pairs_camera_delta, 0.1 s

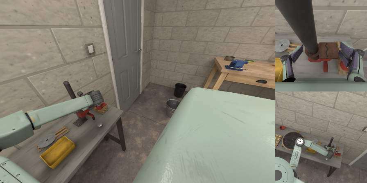R -400 109 657, -70 29 65, 45 -52 73, 106. Base. Camera 613, 0 -82 -58

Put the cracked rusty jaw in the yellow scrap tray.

position x=+0 y=-1 z=+0 grip=-34
